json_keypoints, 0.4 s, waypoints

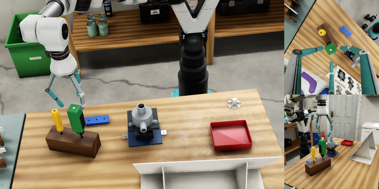R 642 -497 258, 0 0 -100, -20 98 0, 67, tips 0 -40 200, 35 20 200, -35 20 200. Camera 1637 -219 1198, -73 -3 -68, 4 100 -8
{"arm": {"points": [642.4, -497.4, 377.7, 651.1, -539.8, 257.6, 633.7, -454.1, 257.9], "thumb": [0.0, -40.4, 199.7], "index": [34.6, 20.2, 199.7], "middle": [-34.6, 19.8, 199.5]}}

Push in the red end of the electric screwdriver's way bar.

{"arm": {"points": [642.3, -498.2, 358.7, 650.7, -542.2, 239.0, 633.2, -456.0, 238.4], "thumb": [0.0, -40.6, 199.8], "index": [34.9, 20.1, 199.7], "middle": [-34.9, 19.9, 199.6]}}
